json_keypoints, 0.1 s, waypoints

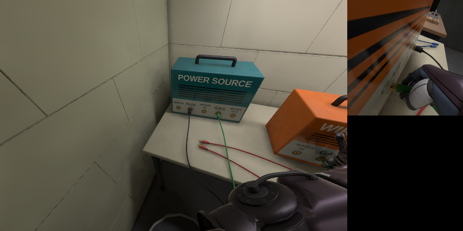R 13 -718 862, 37 -18 -91, -73 -66 -17, 0, tips 11 38 101, 20 51 106, 4 40 100, -9 36 47, -18 35 43. Base. Head -28 43. Camera 119 -41 1359, 65 -34 -68, -46 -89 0
{"arm": {"points": [-31.5, -697.2, 971.2, 20.8, -711.8, 863.7, 6.2, -725.0, 860.2], "thumb": [11.5, 38.2, 100.7], "index": [19.6, 50.8, 105.5], "middle": [4.3, 40.5, 100.3], "ring": [-8.9, 36.3, 47.3], "little": [-18.4, 34.9, 43.2]}, "base": [0.0, 0.0, 0.000], "head": [-0.483, 0.750]}

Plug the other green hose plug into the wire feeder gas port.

{"arm": {"points": [-21.5, -702.2, 972.2, 32.0, -717.3, 865.4, 17.5, -730.5, 861.9], "thumb": [22.1, 78.1, 64.2], "index": [13.8, 19.8, 87.5], "middle": [3.5, 25.6, 89.1], "ring": [-8.9, 36.0, 46.6], "little": [-17.7, 33.9, 43.0]}, "base": [-0.1, 0.1, 0.000]}
